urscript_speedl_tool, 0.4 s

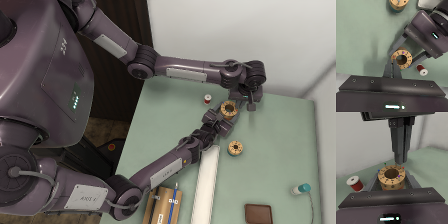R 214 863 441, 61 30 73, 76 0 -64, 69. L 245 818 438, 0 100 0, -99 0 14, 3. Base. Camera 896, -4 89 45, 100 4 0

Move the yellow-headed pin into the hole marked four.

speedl(in_tool([0.000, 0.000, 0.000, 0.00, 0.00, 0.00]), a=5) # right
rq_move(117) # right
speedl(in_tool([0.000, -0.001, 0.015, 0.00, 0.00, 0.00]), a=5) # left
rq_move(255) # left
set_base([0.000, 0.000, 0.000])
